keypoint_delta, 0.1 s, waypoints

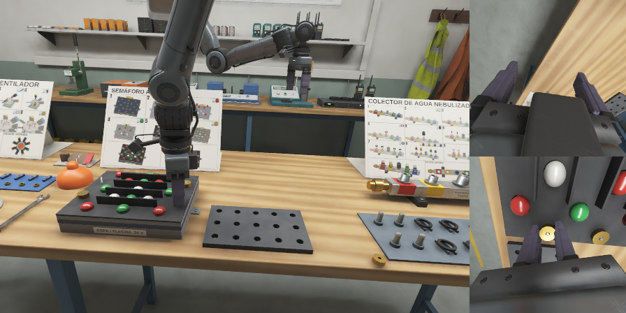R -122 330 532, 0 100 0, -25 0 97, 25. L 255 128 1056, 0 100 0, 31 0 -95, 94. Base. Camera 399, 2 38 93, 100 -4 0

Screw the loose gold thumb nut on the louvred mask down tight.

R500500500481500525519500475 B500500500
